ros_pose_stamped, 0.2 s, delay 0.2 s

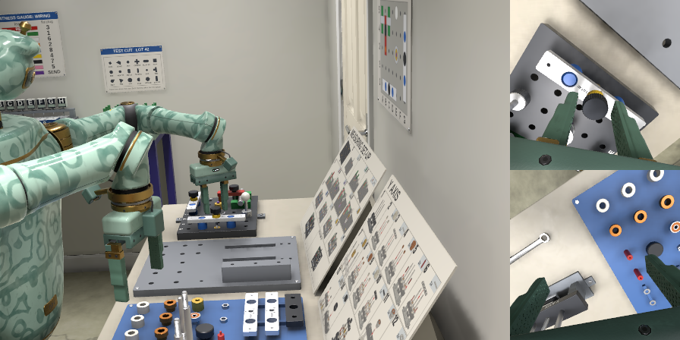R 447 -239 167, -1 0 -100, 17 99 0, 110. L 436 407 61, 0 0 -100, -85 -53 0, 39. Base. Camera 785 -1148 599, -15 95 -27, 99 14 -6
right_pose: {position: {x: 0.4474, y: -0.2385, z: 0.1673}, orientation: {x: -0.086, y: -0.996, z: -0.001, w: 0.003}}
right_gripper: {position: 0.1100}
left_pose: {position: {x: 0.4359, y: 0.4069, z: 0.0614}, orientation: {x: -0.874, y: 0.487, z: 0.001, w: 0.001}}
left_gripper: {position: 0.0391}
base: {forward: 0.0000, left: 0.0000, turn_left: 0.000}

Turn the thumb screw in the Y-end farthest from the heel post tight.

left_pose: {position: {x: 0.4316, y: 0.4058, z: 0.1037}, orientation: {x: -0.874, y: 0.487, z: 0.001, w: 0.001}}
